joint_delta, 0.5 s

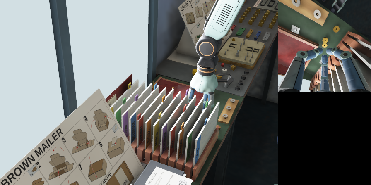R joints -21 26 129 0 19 -84, 331 145 65, -1 4 -100, -25 97 4, 12, tips 0 -15 147, 12 7 146, -12 7 147. Torso joints 289. Base. Camera -257 1132 894, 55 -62 -56, -74 -67 0

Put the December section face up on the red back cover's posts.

R516391457559675613501t500500500i500501500m500500500
